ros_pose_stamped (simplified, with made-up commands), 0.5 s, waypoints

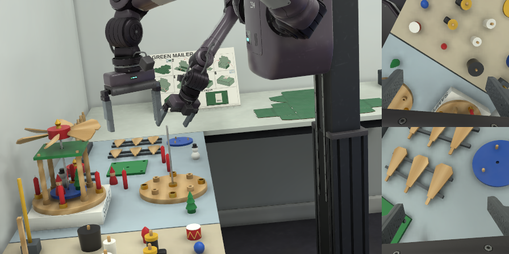R 338 -446 118, 44 -42 -79, -87 -43 -25, 110. L 504 269 321, 0 0 -100, 93 36 0, 110. Base. Camera 557 1578 649, -13 -96 -26, -98 16 -9
right_pose: {position: {x: 0.3381, y: -0.4459, z: 0.1178}, orientation: {x: 0.783, y: -0.533, z: 0.316, w: 0.054}}
right_gripper: {position: 0.1100}
left_pose: {position: {x: 0.5039, y: 0.2690, z: 0.3211}, orientation: {x: 0.565, y: 0.825, z: 0.000, w: 0.001}}
left_gripper: {position: 0.1100}
base: {forward: 0.0000, left: 0.0000, turn_left: 0.000}

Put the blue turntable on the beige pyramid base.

right_pose: {position: {x: 0.2773, y: -0.5097, z: 0.0786}, orientation: {x: 0.828, y: -0.406, z: 0.373, w: 0.104}}
left_pose: {position: {x: 0.5046, y: 0.2691, z: 0.3208}, orientation: {x: 0.565, y: 0.825, z: 0.000, w: 0.001}}
